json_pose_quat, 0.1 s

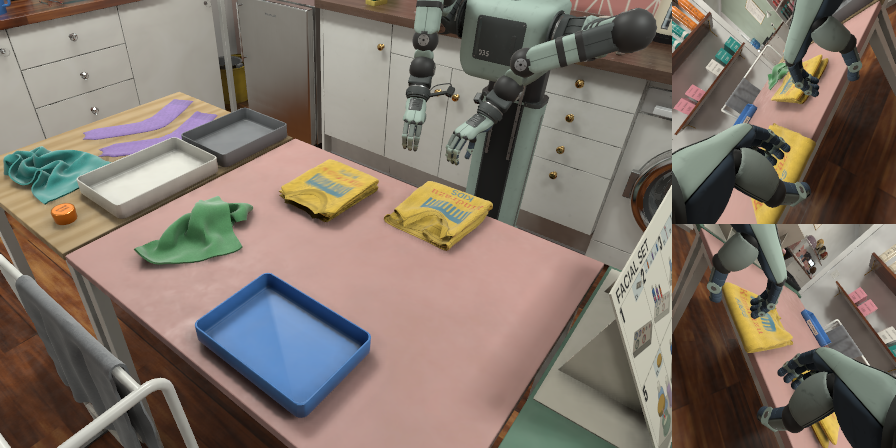R 480 -39 884, 10 4 -99, 91 40 11, 44, tips 12 11 104, 18 67 105, 4 68 105, -10 68 102. L 476 91 887, 11 -4 -99, -93 35 -12, 44, tips 12 -11 105, 18 -67 105, 3 -68 105, -11 -68 102. Base. Camera 1592 582 1534, -63 -51 -59, -63 78 0
{"right": {"position": [0.480, -0.039, 0.884], "rotation": [0.031, 0.548, 0.835, 0.044], "gripper": 0.044, "thumb": [0.012, 0.011, 0.104], "index": [0.018, 0.067, 0.105], "middle": [0.004, 0.068, 0.105], "ring": [-0.010, 0.068, 0.102]}, "left": {"position": [0.476, 0.091, 0.887], "rotation": [0.032, -0.569, 0.820, -0.049], "gripper": 0.044, "thumb": [0.012, -0.011, 0.105], "index": [0.018, -0.067, 0.105], "middle": [0.003, -0.068, 0.105], "ring": [-0.011, -0.068, 0.102]}, "base": [0.000, 0.000, 0.000]}

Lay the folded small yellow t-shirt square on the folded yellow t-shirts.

{"right": {"position": [0.478, -0.030, 0.883], "rotation": [0.056, 0.553, 0.828, 0.081], "gripper": 0.045, "ring": [-0.010, 0.069, 0.102]}, "left": {"position": [0.475, 0.100, 0.884], "rotation": [0.054, -0.569, 0.816, -0.084], "gripper": 0.045, "thumb": [0.012, -0.010, 0.105], "index": [0.018, -0.068, 0.105], "middle": [0.004, -0.067, 0.105]}}
